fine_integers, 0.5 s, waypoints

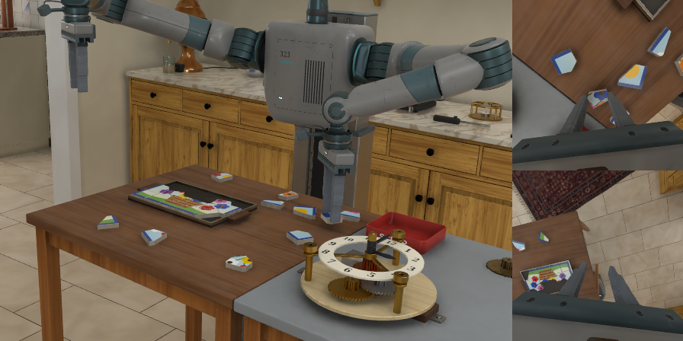R 618 -399 283, 0 0 -100, -46 -89 0, 53. L 462 278 38, 0 0 -100, -71 -70 0, 48. Base. Camera 1874 923 607, -82 -50 -29, -53 85 4
61793,-39937,28342,30534,-7381,-21,5339,46211,27797,3754,-28951,12157,-21,4795,0,0,0

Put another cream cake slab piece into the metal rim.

61827,-40022,28303,30542,-7384,-22,5339,50042,9424,5263,-30659,7033,40,4379,-14,-3,-3
